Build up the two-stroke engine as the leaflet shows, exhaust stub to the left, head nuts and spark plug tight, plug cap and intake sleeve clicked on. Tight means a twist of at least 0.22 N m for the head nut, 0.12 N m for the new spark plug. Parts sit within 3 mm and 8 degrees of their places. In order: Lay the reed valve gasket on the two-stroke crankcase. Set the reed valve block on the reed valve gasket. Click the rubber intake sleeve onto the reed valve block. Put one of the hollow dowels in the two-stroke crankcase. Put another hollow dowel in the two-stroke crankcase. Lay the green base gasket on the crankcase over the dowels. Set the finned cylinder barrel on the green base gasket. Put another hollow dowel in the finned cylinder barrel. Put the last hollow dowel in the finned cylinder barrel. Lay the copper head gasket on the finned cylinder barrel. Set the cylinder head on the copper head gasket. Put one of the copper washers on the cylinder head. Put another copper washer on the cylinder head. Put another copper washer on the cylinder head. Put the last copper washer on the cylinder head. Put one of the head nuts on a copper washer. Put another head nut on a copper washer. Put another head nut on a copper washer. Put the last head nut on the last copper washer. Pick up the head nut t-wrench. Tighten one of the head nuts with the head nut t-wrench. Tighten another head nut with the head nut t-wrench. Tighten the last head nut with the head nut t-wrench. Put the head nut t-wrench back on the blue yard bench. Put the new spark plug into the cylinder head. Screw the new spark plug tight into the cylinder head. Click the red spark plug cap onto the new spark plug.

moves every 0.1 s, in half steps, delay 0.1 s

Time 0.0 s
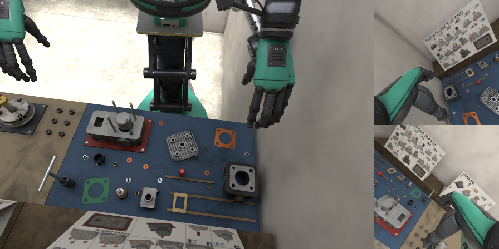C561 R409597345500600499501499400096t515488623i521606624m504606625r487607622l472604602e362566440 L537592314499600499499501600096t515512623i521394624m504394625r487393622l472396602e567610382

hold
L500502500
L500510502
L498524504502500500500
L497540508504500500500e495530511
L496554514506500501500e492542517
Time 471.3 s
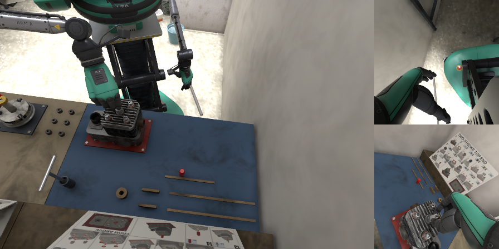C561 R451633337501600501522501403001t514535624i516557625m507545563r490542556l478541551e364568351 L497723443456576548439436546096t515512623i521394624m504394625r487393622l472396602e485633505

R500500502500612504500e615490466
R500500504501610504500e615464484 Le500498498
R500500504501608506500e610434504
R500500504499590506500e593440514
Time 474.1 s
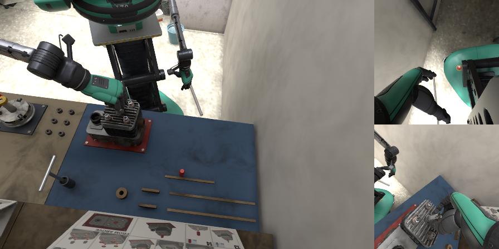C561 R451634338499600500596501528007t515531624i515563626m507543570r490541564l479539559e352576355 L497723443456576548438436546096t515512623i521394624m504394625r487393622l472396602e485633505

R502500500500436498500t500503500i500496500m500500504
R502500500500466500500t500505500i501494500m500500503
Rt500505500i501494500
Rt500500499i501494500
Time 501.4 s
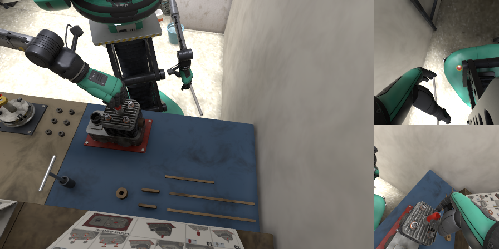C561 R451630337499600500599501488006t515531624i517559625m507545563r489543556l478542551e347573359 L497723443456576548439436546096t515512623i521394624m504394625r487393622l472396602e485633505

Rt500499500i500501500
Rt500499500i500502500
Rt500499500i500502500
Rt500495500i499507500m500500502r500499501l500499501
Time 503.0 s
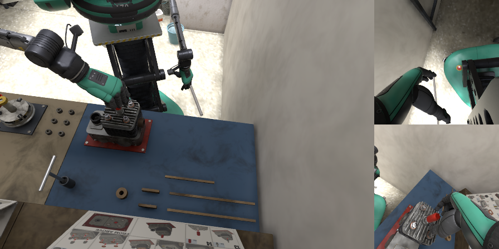C561 R451627337499600500599501488021t515522625i515572625m506543574r490540566l479539560e347573360 L497723443456576548439436546096t515512623i521394624m504394625r487393622l472396602e485633505

R496440514t500498500i500502500e495480509
R490432529t500493500i500507500e488476517
R484430546t500498500i500502500e481482522
R483434552t501494500i500505500e481486522
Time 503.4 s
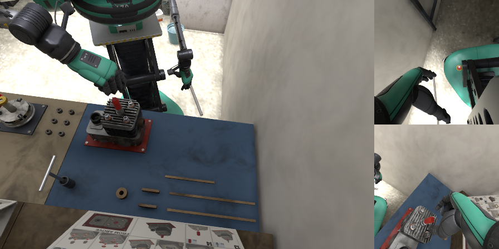C561 R449614343499600500599501488028t515517625i515577626m506544574r490540566l479539560e344569363 L497723443456576548439436546096t515512623i521394624m504394625r487393622l472396602e485633505

R484444548t501499500i500501500e483486520
R488458535t500493500i500507500
R493472523t500489500i500511500
R497486510
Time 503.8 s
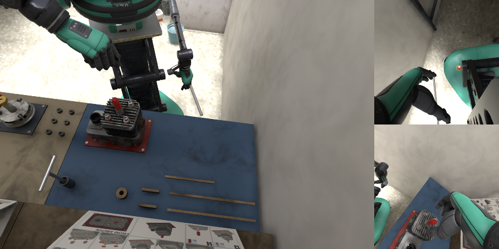C561 R447604351499600500599501488038t515511625i515583626m506544574r490540566l479539560e341567367 L497723443456576548439436546096t515512623i521394624m504394625r487393622l472396602e485633505

hold
hold
hold
hold
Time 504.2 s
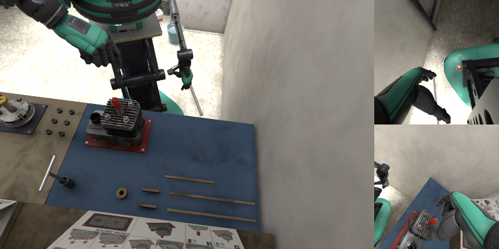C561 R447604351499600500599501488047t515504625i515589626m506544574r490540566l479539560e341567367 L497723443456576548439436546096t515512623i521394624m504394625r487393622l472396602e485633505

hold
hold
hold
hold
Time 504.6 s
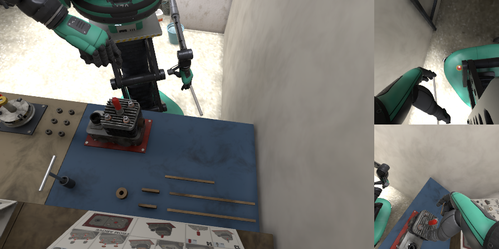C561 R447604351499600500599501488047t515504625i515589626m506544574r490540566l479539560e341567367 L497723443456576548439436546096t515512623i521394624m504394625r487393622l472396602e485633505

hold
hold
hold
hold
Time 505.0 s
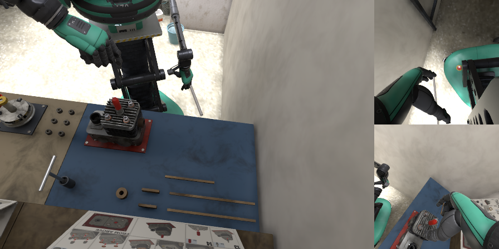C561 R447604351499600500599501488047t515504625i515589626m506544574r490540566l479539560e341567367 L497723443456576548439436546096t515512623i521394624m504394625r487393622l472396602e485633505

done
